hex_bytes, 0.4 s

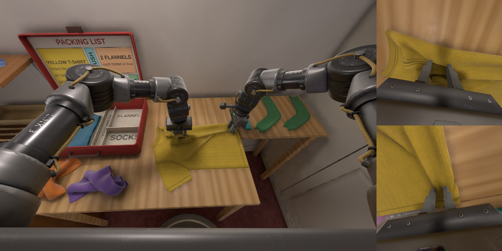R 215 604 454, -14 99 -1, -4 0 100, 20. L -40 602 422, 0 99 14, 100 0 3, 35. Base. Head 0 52. Camera 625, 0 79 62, 100 0 0

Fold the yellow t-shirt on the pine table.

7477F97EE800800800D266C67FA7D7800800800AE6800800800800800
